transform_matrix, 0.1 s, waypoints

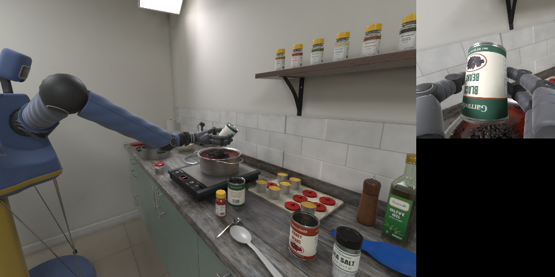R 612 -1025 264, 72 -70 2, -66 -69 -30, 64, tips 0 -43 176, 15 44 178, -15 42 178. Base. Camera -324 -1437 468, 85 48 -22, 49 -87 -3
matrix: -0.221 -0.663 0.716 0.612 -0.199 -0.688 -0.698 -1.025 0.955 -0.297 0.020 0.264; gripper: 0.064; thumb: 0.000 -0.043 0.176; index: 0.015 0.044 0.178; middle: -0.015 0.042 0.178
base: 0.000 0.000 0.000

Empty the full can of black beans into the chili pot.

matrix: -0.391 -0.606 0.693 0.607 -0.566 -0.436 -0.700 -1.052 0.726 -0.666 -0.173 0.256; gripper: 0.050; thumb: 0.000 -0.004 0.163; index: 0.015 0.011 0.170; middle: -0.015 0.010 0.170
